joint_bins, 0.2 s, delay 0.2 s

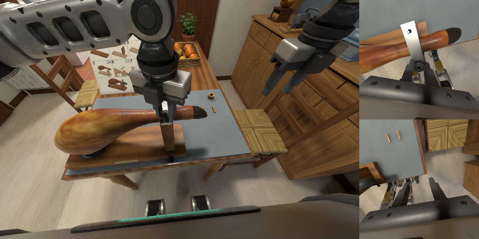R joints 98 71 -79 119 101 -105 48, 360 -300 1044, 0 0 -100, 3 -100 0, 50. L joints 94 18 -80 114 99 -99 -109, 322 12 1018, 0 1 -100, -44 -90 0, 25. Torso joints 402. Base. Head -5 53. Camera 114 -6 1267, 60 -5 -80, -9 -100 0

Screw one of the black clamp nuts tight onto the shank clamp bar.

130 127 129 127 130 125 128 116 129 128 130 128 130 126 51 89 124 128 128 128 128 128
